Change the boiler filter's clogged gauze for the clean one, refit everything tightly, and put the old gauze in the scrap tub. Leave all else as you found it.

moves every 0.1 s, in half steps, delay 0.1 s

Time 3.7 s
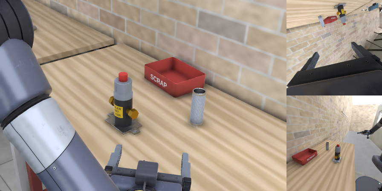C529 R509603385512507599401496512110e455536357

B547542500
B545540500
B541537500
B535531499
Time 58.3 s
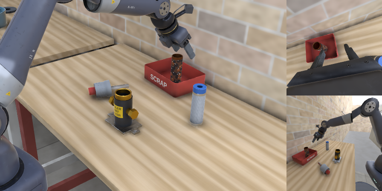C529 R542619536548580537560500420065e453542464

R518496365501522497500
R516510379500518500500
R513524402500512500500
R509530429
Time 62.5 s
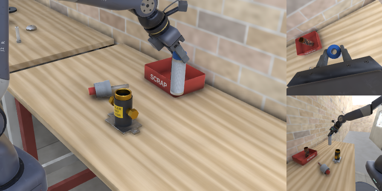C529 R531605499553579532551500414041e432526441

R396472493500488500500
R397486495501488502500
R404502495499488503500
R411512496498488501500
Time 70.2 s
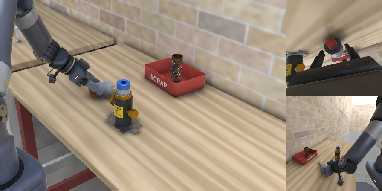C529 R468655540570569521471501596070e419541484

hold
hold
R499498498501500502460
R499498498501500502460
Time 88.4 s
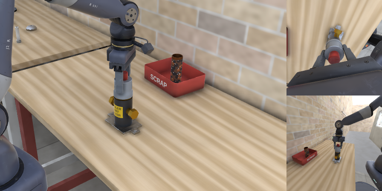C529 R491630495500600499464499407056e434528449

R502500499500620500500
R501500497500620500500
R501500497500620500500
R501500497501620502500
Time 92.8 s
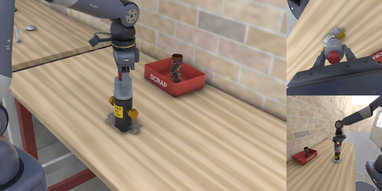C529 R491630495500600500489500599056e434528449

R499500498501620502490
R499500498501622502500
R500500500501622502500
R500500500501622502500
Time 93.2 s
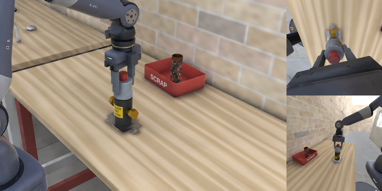C529 R491630495500600500570500571056e434528449

R500500500501620502500
R500500500499620503500
R500500500499620503500
R500500500501622502500
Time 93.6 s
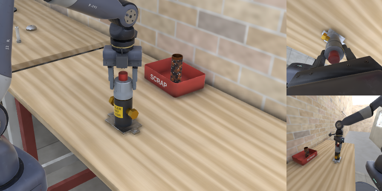C529 R491630495501600500599499489056e434528449

R502500499502622504500
R502500499502622504500
R502500499501622502500
R502500499503620501500
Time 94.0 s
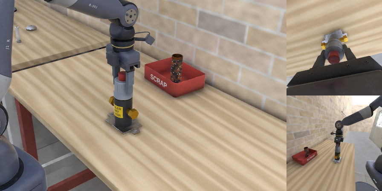C529 R491630495500600499552499415056e434528449

R502500499503620501500
R502500499503620501500
R502500499503620501500
R502500499503620501500
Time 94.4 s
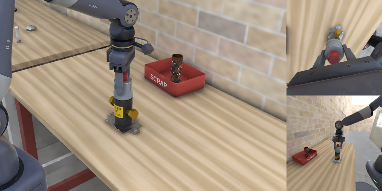C529 R491631495500600499466499406056e434528449

R502500499501622502500
R501500497500622500500
R501500497500620500500
R501500497500620500500
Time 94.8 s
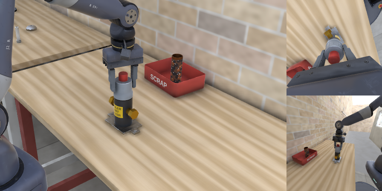C529 R491631496500600500405500468056e434528449

R501500497501618502500
R501500497501612502510
R501500497499572503509
R501500497499520503500
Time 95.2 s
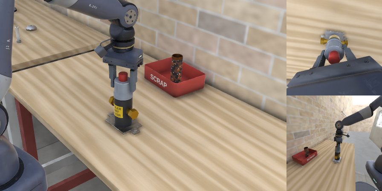C529 R491631495501600500414501552058e434528449

R499500498500456500500
R499500498502406499500
R500498500500384500500
R500498500499380498500
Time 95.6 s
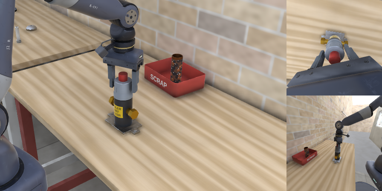C529 R491631495500600500405500531065e434528449

R500500500501380497500
R499500498502378499500
R499500498500380500500
R499498498499378498500
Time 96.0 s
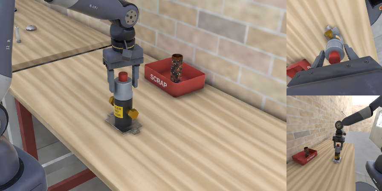C529 R491631495500600500416500445065e434528449

R499498498499380498500
R499500498499382498500
R500500500500380500500
R500500500500388500500
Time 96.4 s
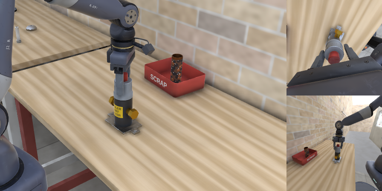C529 R491631495500600500491500400065e434528449

R500500500502430499500
R499498498500474500500
hold
hold
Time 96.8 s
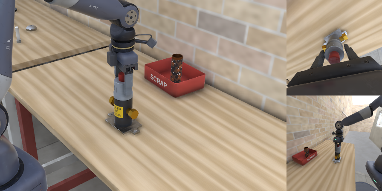C529 R491631495500600500544500410065e434528449

R499500498500500500460
R499500498500508500460
R500500500500546500460
R502500499500588500490
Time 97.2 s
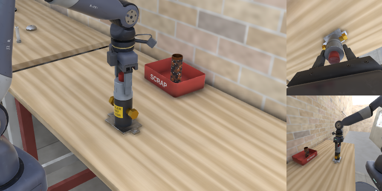C529 R491631495500600500542500409057e434528449

R502500499500608500490
R502500499500612500490
R502500499500612500500
R502500499501610502500
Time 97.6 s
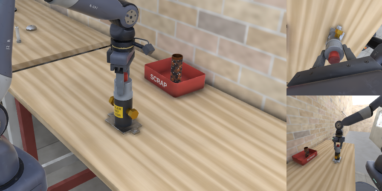C529 R491631495500600500471500404056e434528449

R502500499501608502500
R502500499500604500500
R501500497500588500500
R501500497500570500500
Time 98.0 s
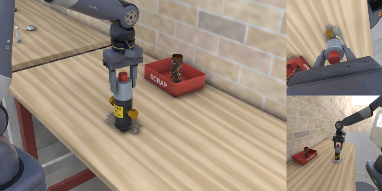C529 R491631495500600500411500454056e434528449

R501500497500542500500
R502500499498516501500
R500500500
hold
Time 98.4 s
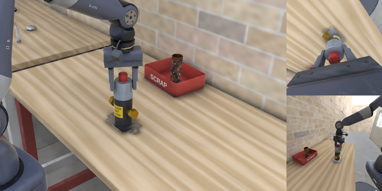C529 R491631495500600500401500484056e434528449

R500500500503506501500
R500500500503516501500
R502500499500524500500
hold
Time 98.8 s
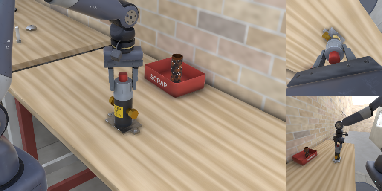C529 R491631495500600500401500487057e434528449

R500500500500510500500
hold
hold
R502500499500514500500
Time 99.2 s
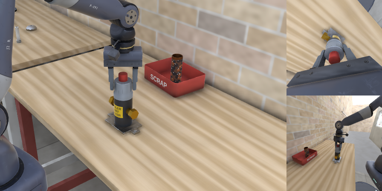C529 R491631495500600500400500494056e434528449

R502500499500524500500
R502500499500520500500
hold
hold
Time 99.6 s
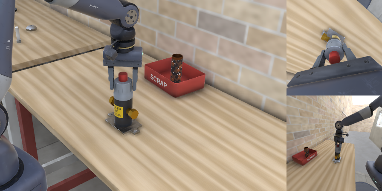C529 R491631495500600500400500504057e435528449

R502502499502502499510
hold
hold
R499498498
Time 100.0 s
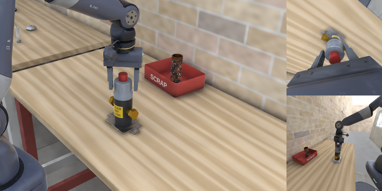C529 R491631495500600500400500506066e435528449

R499502498
R499520498
R499536498
R499536498
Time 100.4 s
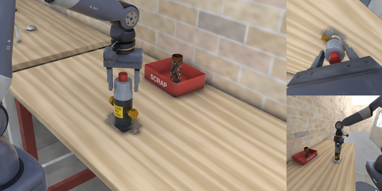C529 R491633495500600500400500506066e435528450

R500528500
R500522500
R499518498
R499514498
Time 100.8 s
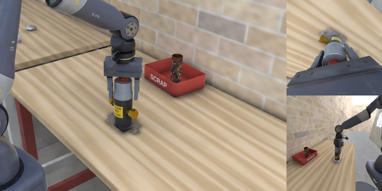C529 R491639495500600500400500506066e438530452

R499514498498500501500
hold
hold
R497488499
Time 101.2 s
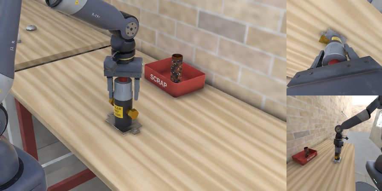C529 R491639495500600500400500506066e438530452

R497458499
R499424498
R499406498
R498402496502500499500
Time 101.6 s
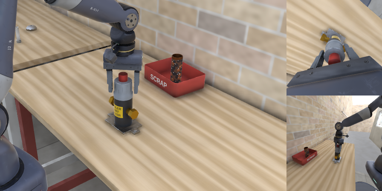C529 R491631495500600500400500506066e434528449

R495402496504500495500
R487410489514500483500
R478416480523500471500
R469430472533500459500
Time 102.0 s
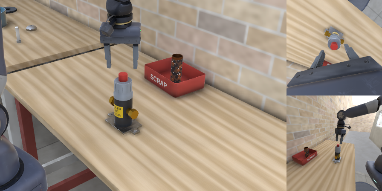C529 R490610495506600505400506506066e424524440

R465440469539502454500
R466450471538502457500
R473460476530500463500
R485478485518500479500
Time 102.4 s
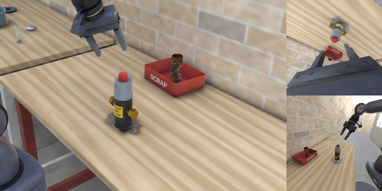C529 R483597489536588530407534512066e398523419

R495494496
hold
hold
hold
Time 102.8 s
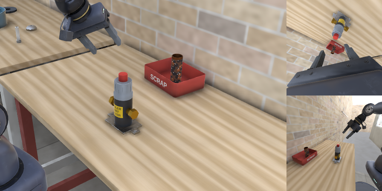C529 R480594487544582537410542515066e391525413

hold
R502500499
R503500501
hold
R502500499
hold
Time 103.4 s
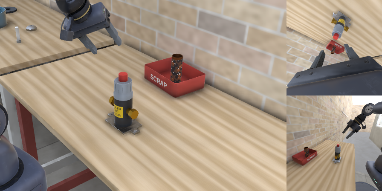C529 R481594487544582536410542515066e391525413

hold
hold
hold
hold
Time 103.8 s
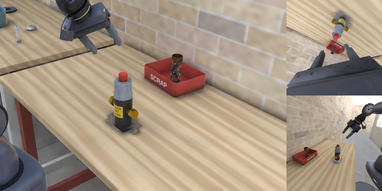C529 R481594487544582536410542515066e391525413

hold
hold
hold
hold
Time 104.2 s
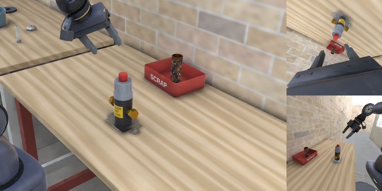C529 R481594487544582536410542515066e391525413

done
